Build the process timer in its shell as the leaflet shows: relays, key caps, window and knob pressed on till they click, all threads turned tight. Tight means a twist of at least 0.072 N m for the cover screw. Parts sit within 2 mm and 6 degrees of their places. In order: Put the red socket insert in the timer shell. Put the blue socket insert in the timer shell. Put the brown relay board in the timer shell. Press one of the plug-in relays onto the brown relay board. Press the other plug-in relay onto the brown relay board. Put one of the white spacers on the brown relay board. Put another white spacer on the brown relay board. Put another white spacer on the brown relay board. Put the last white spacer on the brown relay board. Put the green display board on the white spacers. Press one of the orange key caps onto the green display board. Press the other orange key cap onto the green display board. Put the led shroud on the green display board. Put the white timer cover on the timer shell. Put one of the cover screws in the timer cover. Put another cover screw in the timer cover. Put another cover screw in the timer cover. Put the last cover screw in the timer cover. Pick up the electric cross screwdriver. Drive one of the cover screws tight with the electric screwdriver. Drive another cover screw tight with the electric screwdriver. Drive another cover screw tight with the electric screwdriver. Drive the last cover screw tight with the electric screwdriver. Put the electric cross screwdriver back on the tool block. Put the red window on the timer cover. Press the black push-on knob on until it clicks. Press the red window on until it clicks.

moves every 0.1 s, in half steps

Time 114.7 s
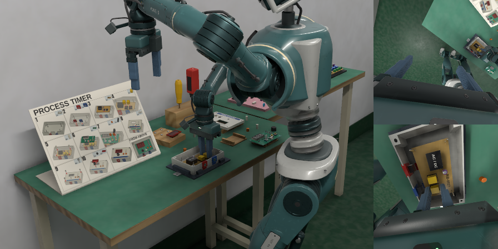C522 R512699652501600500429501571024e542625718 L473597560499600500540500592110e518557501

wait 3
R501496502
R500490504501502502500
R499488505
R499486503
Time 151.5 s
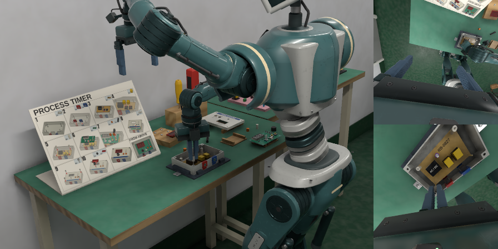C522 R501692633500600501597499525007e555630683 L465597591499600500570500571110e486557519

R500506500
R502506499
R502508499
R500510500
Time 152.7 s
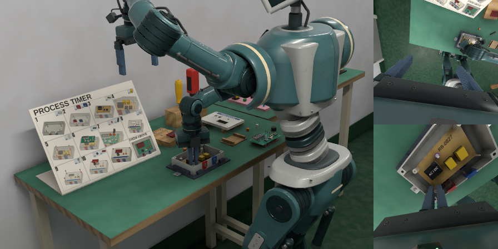C522 R501698633500600502597499525007e555633682 L465597591499600500570500571110e486557519

R500512500
R500510500
R500510500
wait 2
R500500500
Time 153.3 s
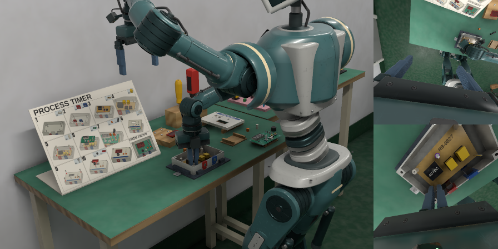C522 R501699633500600502597499526007e556634681 L466597591499600500570500571110e486557519

hold
hold
hold
R500500500500500500510
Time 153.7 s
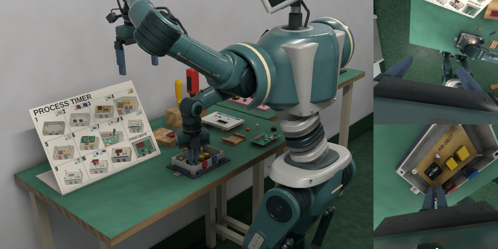C522 R501699633500600501597499525007e556634682 L465597591499600500570500571110e486557519

R498500501500500500509
hold
R500500500
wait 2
R500498500
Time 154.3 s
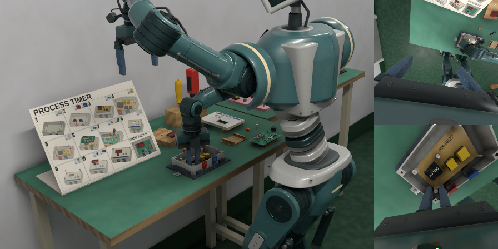C522 R501699633500600501597499526016e556634682 L465597591499600500570500571110e486557519

R502486499
R500470500
R512462516500502500500
R528464539500506500500
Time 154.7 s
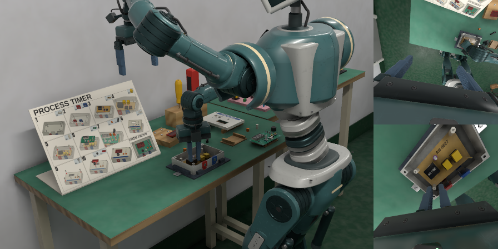C522 R502692635500600501597500524016e556632684 L465597591499600500570500571110e486557519

R548474567500512500500
R563486585499516498500e567492579
R572496596499516498500e580490582
R575498600499516498500e591490576
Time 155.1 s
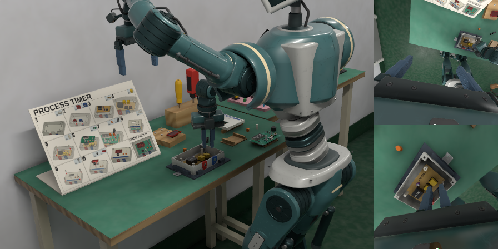C522 R516689654500600501599500513016e570630700 L465597591499600501570500571110e486557519

R575498600499516498500e597490567
R573498598500516500500e602486560
R572498599500514500500e604480552
R573498601501514497500
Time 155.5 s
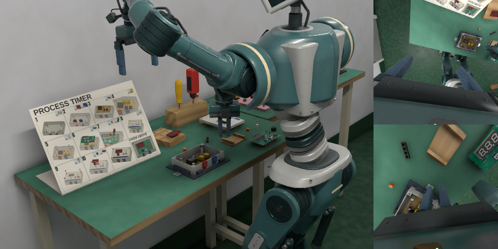C522 R532689676500600501600500502016e592627714 L465597591499600501570500571110e486557519

R573498601499516498500
R573498598500516500500
R573498598500516500500
R573498598499516498500e598464508
